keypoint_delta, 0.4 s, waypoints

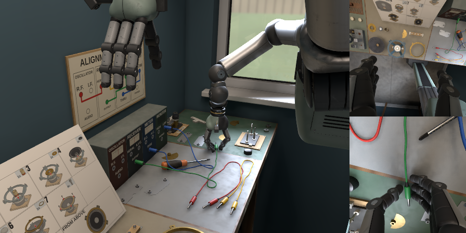R 177 604 1189, 1 100 1, -100 1 8, 17, tips 0 -19 146, 23 13 147, 0 16 147, -23 14 147. L -63 128 556, 0 100 0, 36 0 93, 126, tips 0 76 145, 23 -74 147, 0 -74 147, -23 -74 147. Base. Camera 622, 0 37 93, 100 0 0

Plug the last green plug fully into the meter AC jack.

R502506500481500501514499498t500505499i500496500m500497499r500496500 L500500501 B500500500
